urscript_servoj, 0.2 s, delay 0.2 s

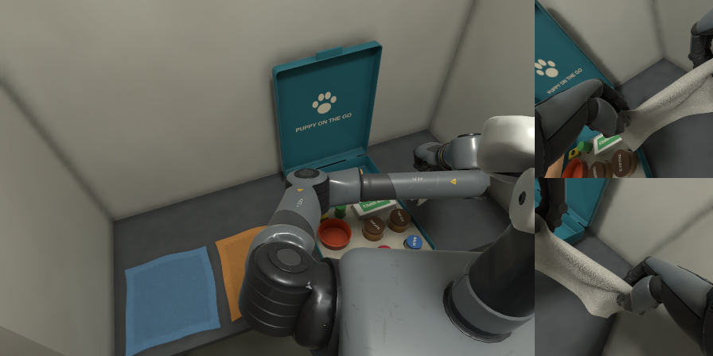R joints 20 39 -6 101 47 -76 -5, 616 -311 178, -1 0 -100, 91 41 -1, 1, tips 17 41 122, 25 59 124, 6 58 123, -14 42 57. L joints 65 9 -72 88 27 -100 110, 548 -143 193, 3 -10 -99, -91 -41 1, 0, tips 18 -43 121, 25 -61 124, 6 -58 123, -14 -42 56. Torso joints 703. Base. Camera -96 179 930, 64 13 -76, 9 -99 -9
servoj([0.3429, 0.6768, -0.1047, 1.7577, 0.8286, -1.3331, -0.0929]) # right
rq_move(252) # right
set_thumb([0.017, 0.041, 0.122]) # right
set_index([0.025, 0.059, 0.124]) # right
set_middle([0.006, 0.058, 0.123]) # right
set_ring([-0.014, 0.042, 0.057]) # right
servoj([1.1344, 0.1537, -1.2530, 1.5310, 0.4769, -1.7380, 1.9190]) # left
rq_move(255) # left
set_thumb([0.018, -0.043, 0.121]) # left
set_index([0.025, -0.061, 0.124]) # left
set_middle([0.006, -0.058, 0.123]) # left
set_ring([-0.014, -0.042, 0.056]) # left
set_torso([0.703])
set_base([0.000, 0.000, 0.0000])

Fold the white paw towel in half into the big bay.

servoj([0.3460, 0.6748, -0.1081, 1.7648, 0.8243, -1.3386, -0.0837]) # right
rq_move(255) # right
set_thumb([0.019, 0.058, 0.115]) # right
set_index([0.024, 0.048, 0.120]) # right
set_middle([0.006, 0.050, 0.120]) # right
set_ring([-0.013, 0.042, 0.057]) # right
servoj([1.1520, 0.1754, -1.2663, 1.5513, 0.5033, -1.7359, 1.9346]) # left
set_thumb([0.020, -0.059, 0.113]) # left
set_index([0.024, -0.049, 0.120]) # left
set_middle([0.006, -0.049, 0.119]) # left
set_ring([-0.013, -0.043, 0.056]) # left
set_base([0.000, 0.000, -0.0001])
